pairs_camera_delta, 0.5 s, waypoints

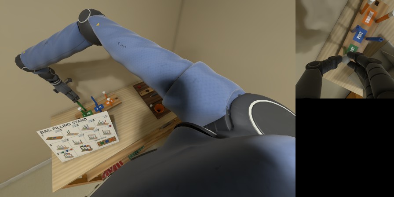R -604 0 807, 3 59 81, 87 39 -31, 13, tips 0 -18 175, 15 15 177, -15 19 177. Base. Head -31 53. Camera 868, 0 -60 -80

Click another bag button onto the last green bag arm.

position x=+0 y=+8 z=+10 grip=-13 thumb thumb_x=+0 thumb_y=+21 thumb_z=-10 index index_x=+0 index_y=-15 index_z=-6 middle middle_x=+0 middle_y=-20 middle_z=-8 | base forward=+0 left=+0 turn_left=+0.0
